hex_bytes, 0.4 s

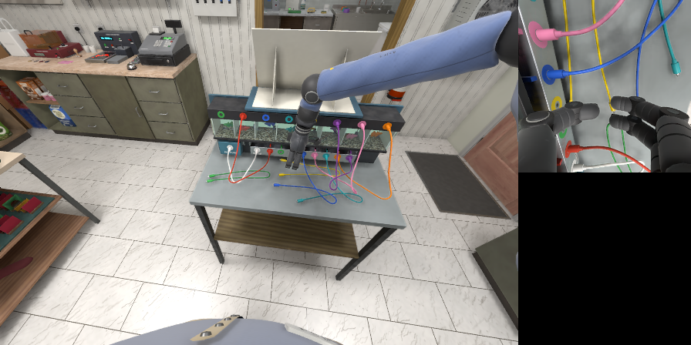R 149 626 646, -10 99 3, -25 0 -97, 15, tips 0 -19 159, 15 18 160, -15 18 160. Base. Camera 707, 0 73 68, 100 0 0

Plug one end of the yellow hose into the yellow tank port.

7A288C9837977FC438E77800800800800800800800800800800800800
